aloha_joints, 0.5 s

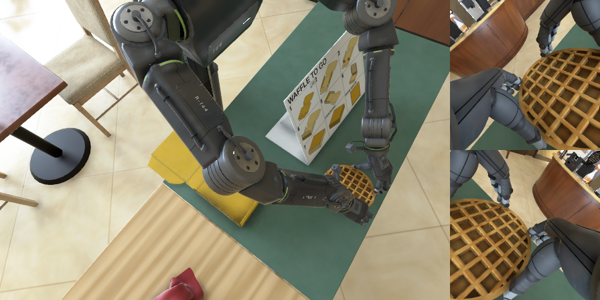R joints 72 18 -118 59 59 -19 58, 624 -75 57, -4 13 -99, 96 30 0, 81, tips 9 -12 102, 18 90 104, 3 89 105, -11 90 102, -24 88 86. L joints 71 13 -117 56 58 -21 60, 624 37 57, -4 -13 -99, -95 30 0, 81, tips 9 13 102, 18 -91 104, 4 -90 105, -11 -90 102, -23 -86 87. Torso joints 851. Base. Camera 472 -388 826, -32 27 -91, 76 64 -8
[1.245, 0.224, -2.042, 0.969, 1.011, -0.370, 1.045, 1.00, 0.009, 0.013, 0.102, 0.018, -0.091, 0.104, 0.004, -0.090, 0.105, -0.011, -0.090, 0.102, -0.023, -0.086, 0.087, 1.262, 0.315, -2.059, 1.027, 1.024, -0.332, 1.015, 1.00, 0.009, -0.012, 0.102, 0.018, 0.090, 0.104, 0.003, 0.089, 0.105, -0.011, 0.090, 0.102, -0.024, 0.088, 0.086, 0.851, 0.000, 0.000, 0.000]

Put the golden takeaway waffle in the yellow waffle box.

[1.306, 0.272, -2.012, 1.092, 0.981, -0.446, 1.087, 0.90, 0.024, 0.004, 0.105, 0.020, -0.089, 0.105, 0.004, -0.090, 0.105, -0.011, -0.090, 0.102, -0.023, -0.088, 0.086, 1.321, 0.362, -2.029, 1.141, 1.000, -0.407, 1.049, 0.90, 0.025, -0.001, 0.106, 0.019, 0.086, 0.105, 0.003, 0.090, 0.105, -0.011, 0.090, 0.102, -0.024, 0.088, 0.086, 0.851, 0.000, 0.000, 0.000]
